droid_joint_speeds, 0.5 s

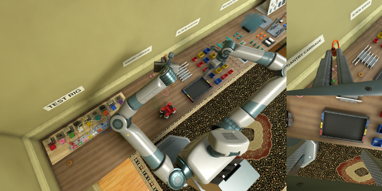R joints -5 124 16 113 124 -85 27, 438 -460 403, 0 0 -100, 0 -100 0, 128. L joints 109 13 -60 98 73 -84 47, 626 -114 618, 63 -53 -57, -64 -77 0, 11. Torso joints 695. Base. Camera 245 324 1353, 32 -24 -92, -59 -81 0

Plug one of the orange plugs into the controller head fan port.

[0.00, 0.00, 0.00, 0.00, 0.00, 0.00, 0.00, 0.00, 0.00, 0.00, 0.00, 0.00, 0.00, 0.00, 0.00, 1.00, 0.000, 0.000, 0.000, 0.000]
